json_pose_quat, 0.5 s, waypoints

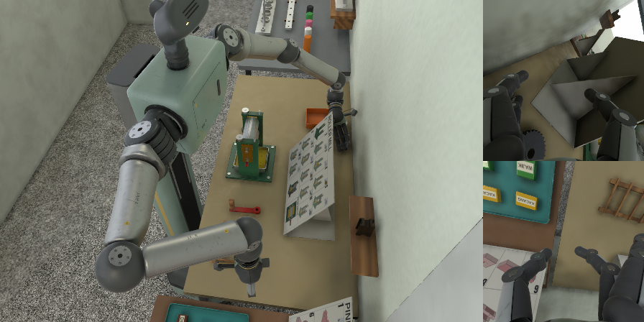R 391 -369 198, 0 0 -100, -46 89 0, 36, tips 0 -28 145, 23 102 129, 0 26 147, -23 102 129. L 509 363 88, 26 -93 -26, -51 -36 78, 116, tips 0 44 143, 23 -62 147, 0 -90 138, -23 -77 146. Base. Camera 559 -731 1277, -26 57 -78, 93 36 -5
{"right": {"position": [0.391, -0.369, 0.198], "rotation": [0.000, 0.237, -0.971, 0.002], "gripper": 0.036, "thumb": [0.000, -0.028, 0.145], "index": [0.023, 0.102, 0.129], "middle": [0.000, 0.026, 0.147], "ring": [-0.023, 0.102, 0.129]}, "left": {"position": [0.509, 0.363, 0.088], "rotation": [0.550, 0.780, -0.141, 0.265], "gripper": 0.116, "thumb": [0.000, 0.044, 0.143], "index": [0.023, -0.062, 0.147], "middle": [0.000, -0.090, 0.138], "ring": [-0.023, -0.077, 0.146]}, "base": [0.000, 0.000, 0.000]}

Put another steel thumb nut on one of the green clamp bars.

{"right": {"position": [0.391, -0.368, 0.199], "thumb": [0.000, -0.028, 0.144], "middle": [0.000, 0.026, 0.146], "ring": [-0.023, 0.102, 0.130]}, "left": {"position": [0.494, 0.375, 0.128], "rotation": [0.511, 0.790, -0.183, 0.287], "gripper": 0.121, "middle": [0.000, -0.095, 0.135], "ring": [-0.023, -0.083, 0.142]}}
